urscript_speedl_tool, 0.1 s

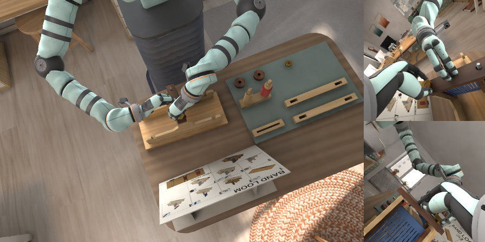R -131 891 359, 67 69 26, 64 -72 26, 0, tips 10 45 101, 19 45 106, 2 49 109. L -100 879 306, 0 100 0, 77 0 64, 8, tips 10 -26 104, 15 -56 105, 5 -37 56. Base. Camera 1117, -10 95 30, 99 10 0

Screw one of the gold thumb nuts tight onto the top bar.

speedl(in_tool([0.000, 0.000, 0.000, 0.00, 0.00, 0.00]), a=5) # right
rq_move(255) # right
set_thumb([0.000, 0.000, 0.000]) # right
set_index([0.000, 0.000, 0.000]) # right
set_middle([0.000, 0.000, 0.000]) # right
speedl(in_tool([0.003, 0.001, 0.003, 0.00, 0.00, 0.00]), a=5) # left
rq_move(255) # left
set_thumb([0.000, 0.000, 0.000]) # left
set_index([0.000, 0.000, 0.000]) # left
set_middle([0.000, 0.000, 0.000]) # left
set_base([0.000, 0.000, 0.00])
